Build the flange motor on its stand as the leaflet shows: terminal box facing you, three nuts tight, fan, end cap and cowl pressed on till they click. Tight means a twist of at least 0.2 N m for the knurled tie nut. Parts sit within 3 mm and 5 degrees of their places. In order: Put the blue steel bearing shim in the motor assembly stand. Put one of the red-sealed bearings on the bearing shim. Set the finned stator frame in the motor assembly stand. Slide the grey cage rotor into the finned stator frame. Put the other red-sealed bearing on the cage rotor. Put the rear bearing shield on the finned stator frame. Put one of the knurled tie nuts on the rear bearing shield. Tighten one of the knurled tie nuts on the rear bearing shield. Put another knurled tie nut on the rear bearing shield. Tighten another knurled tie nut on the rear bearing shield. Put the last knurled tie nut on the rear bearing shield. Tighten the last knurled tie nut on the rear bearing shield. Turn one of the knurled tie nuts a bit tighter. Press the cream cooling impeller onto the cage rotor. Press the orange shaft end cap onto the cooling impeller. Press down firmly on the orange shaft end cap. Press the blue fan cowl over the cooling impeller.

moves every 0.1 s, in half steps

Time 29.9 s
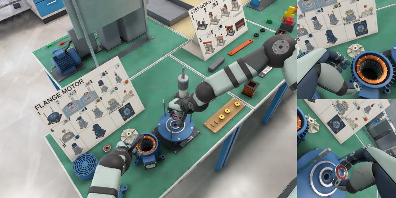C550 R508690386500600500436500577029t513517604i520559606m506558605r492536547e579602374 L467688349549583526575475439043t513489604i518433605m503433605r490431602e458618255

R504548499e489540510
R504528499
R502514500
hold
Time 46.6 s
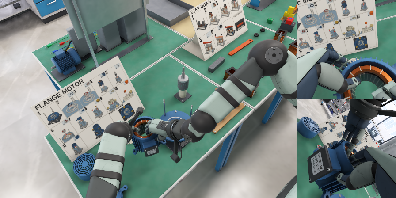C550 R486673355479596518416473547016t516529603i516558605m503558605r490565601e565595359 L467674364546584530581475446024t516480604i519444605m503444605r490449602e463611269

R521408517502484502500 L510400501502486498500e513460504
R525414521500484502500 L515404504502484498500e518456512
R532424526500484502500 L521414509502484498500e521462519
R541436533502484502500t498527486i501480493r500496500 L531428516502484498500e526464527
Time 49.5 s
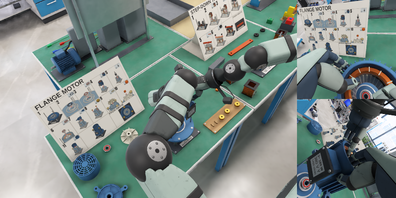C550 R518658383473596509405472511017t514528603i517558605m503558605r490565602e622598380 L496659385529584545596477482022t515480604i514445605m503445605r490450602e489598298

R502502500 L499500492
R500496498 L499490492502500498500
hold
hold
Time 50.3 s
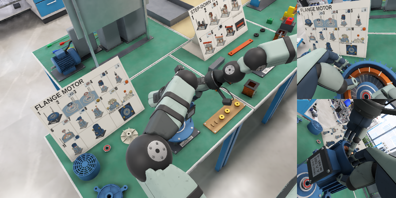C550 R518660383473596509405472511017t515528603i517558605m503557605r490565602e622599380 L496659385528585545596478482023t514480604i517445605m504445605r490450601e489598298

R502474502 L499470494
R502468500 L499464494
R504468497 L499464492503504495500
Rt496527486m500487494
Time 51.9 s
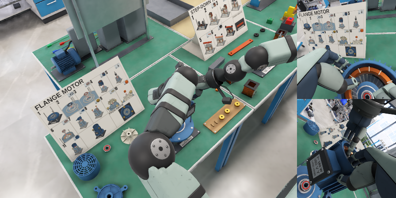C550 R518658383471596507406470516017t513528603i517557605m503557605r490565602e622598380 L496657386528586542595479479023t514480604i516444605m503445605r490450601e490597298

R502500498 L497494492
R502500498 L497494492
R502500500 L497494494
R502502500 L497494494t498467486m501512495
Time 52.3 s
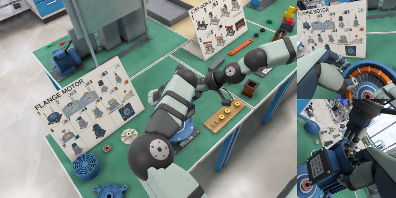C550 R518660383471595508406470516017t513528603i517557605m503557605r490565602e622599381 L496659385528586542595479478023t515480604i516445605m503445605r490450601e489598298

R500502502 L497496496
R502498500 L497492496
R502494500
hold
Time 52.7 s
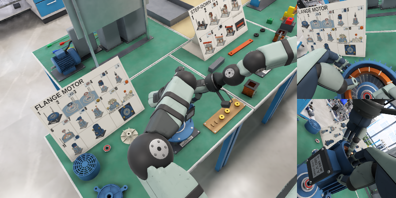C550 R518662383471596507406471516017t514528603i517557605m503557605r490565602e622600381 L496662386528586542595479479023t514480604i516445605m504445605r490450601e489599299

L497482492
hold
R502490500 L497484494
R502498500 L497490494
R502508500t498527487i501481493m501487494r499496500 L497500494
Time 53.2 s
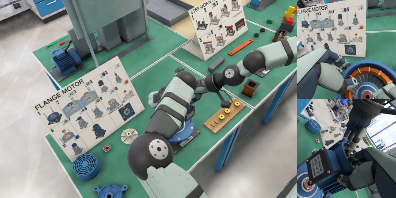C550 R518662383471596507406470516017t514528603i517557605m503557605r490565602e621600381 L496662386528586542595479479023t514480604i516445605m504445605r490450601e489599299

R502524500 L497518494
R500538500 L497532494
R500550500 L497544496
R500552500i499482493 L497546496
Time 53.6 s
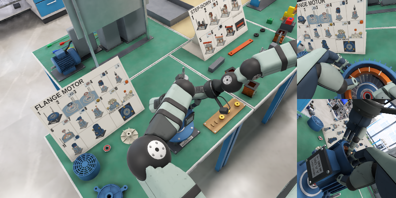C550 R517672383471596507406471516017t514527603i519557605m503557605r489565602e619605383 L496672386528586542595479478023t514480604i516445605m504445605r490450601e488604300

R502552500 L499544496
R502546500e491538511 L499538496
R502532500 L499524496
R502516500 L497510494
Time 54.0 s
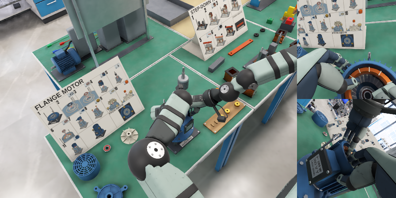C550 R517683384471596507406471516017t514527603i519557605m503557605r489565602e617612385 L496682386528586542595479478023t514480604i516445605m504445605r490450601e487610302

R500502498 L497496494
hold
L497482496502502498500
R502488500
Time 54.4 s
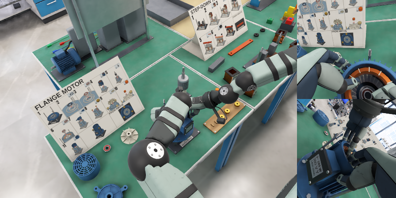C550 R517685383471595507406470516017t514527603i519557605m503557605r489565602e617613386 L496685386528586542595479478023t514480604i516445605m504445605r490450601e487611302

hold
hold
R500492500 L497486494
R500496500 L497490494
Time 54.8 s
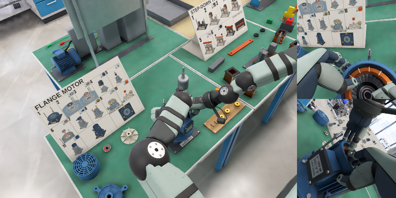C550 R517686384471595507406470516017t514527603i519557605m503557605r489565602e617613386 L496685386528586542595479478023t514480604i516445605m504445605r490450601e488611303

R500500500 L497492496
R500500500 L497494496
R502500500 L497494496
R502502500 L499494496
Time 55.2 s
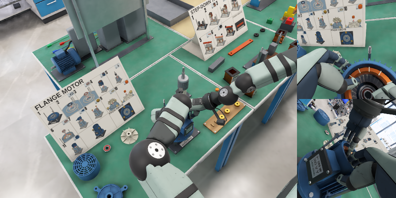C550 R517688383471595507406470516017t514527603i519557605m503557605r489565602e616614386 L496687386528586542595479478023t514480604i516445605m504445605r490450601e487612303

R500502500 L497496496
R500504500 L497498496
R500498498 L497490496500500498500
R500498500
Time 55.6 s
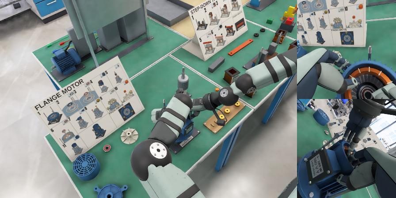C550 R517688383471595508406470516017t514527603i519557605m503557605r489565602e616614386 L496687386527587542596480479023t514480604i517445605m504445605r490450601e488613303

L497490496502502498500
hold
hold
hold
Rt497519492i499488496m501492497r500497500 L498496498503504495500t498477493i500512497m500508497r500502499
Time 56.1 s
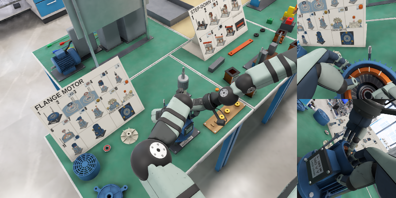C550 R517688383471595508406470516017t514527603i519557605m503557605r489565602e616614386 L496687386527586542596480479023t514480604i517445605m504445605r490450601e488613303

R500496502t499505498i500497499m500498499r500499500 Lt499494499i500503499m500502499r500501500
R500494502t500499500i500501500m500501500r500501500 L500494498501502496500t500500499i500499500m500499500r500499500
Lt499500500
R500494500t499500500i500501500m500501500r500502500 L500492498t499500500i500499500m500498500r500498500
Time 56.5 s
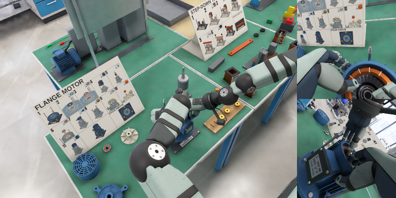C550 R517687384471595507406470516021t516524604i518559605m503558605r490566602e616614386 L496687386529586543595479478027t514483604i516443605m504444605r490450601e487613303

R500494500t499500500m500501500 L500492498i500499500r500498500
R500492498t498497500i501504500m500504500r500504500 L499492496t500502499i500496500m500496500r500496500
Rt497490500i500507500m500507500r500507500 Lt499506499i500492500m500493500r500490501
R500494498t496487500i500507500r500507500 L500496498t499508500i501492501m500492501r500489501
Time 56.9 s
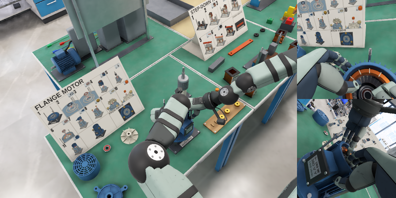C550 R517686384470595508406469516032t515519604i519564605m503563605r490571602e616614386 L496686386529586543595478478036t514487604i517437605m504438605r490443602e487612302

R500494498t496487500i499504500r500504500 L500496498t499505500r500489501
R500490498t497491500i499501500r500501500 L502492498t499501500m499496500r500493500
R501482496t499499500r500498500 L501484496t499498500
R501468496t501503501r500497500 L499470496r500498500
